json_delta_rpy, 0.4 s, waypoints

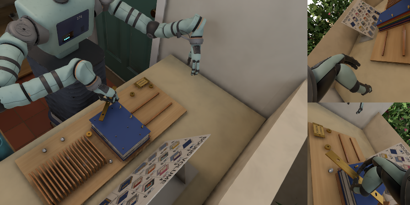R 482 -153 113, 0 0 -100, 91 41 -1, 7, tips 15 24 91, 16 49 92, 5 38 53. L 667 227 168, 0 0 -100, -73 68 0, 60, tips 13 -3 104, 18 -76 105, 4 -76 105. Base. Camera 913 -549 858, -30 55 -78, 81 58 10

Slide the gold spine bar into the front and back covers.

{"right": {"position": {"x": 51.7, "y": 8.3, "z": 6.0}, "rotation": {"roll": -0.1, "pitch": -0.5, "yaw": 26.8}, "grip": 0.00, "thumb": {"thumb_x": 0.3, "thumb_y": 4.8, "thumb_z": -3.3}, "index": {"index_x": 0.7, "index_y": -7.4, "index_z": -4.1}, "middle": {"middle_x": 0.0, "middle_y": 0.0, "middle_z": -0.1}}, "left": {"position": {"x": -0.1, "y": 0.3, "z": -0.2}, "thumb": {"thumb_x": 0.2, "thumb_y": -0.7, "thumb_z": 0.1}, "index": {"index_x": -0.1, "index_y": -0.3, "index_z": -0.1}, "middle": {"middle_x": 0.0, "middle_y": -0.1, "middle_z": 0.0}}}
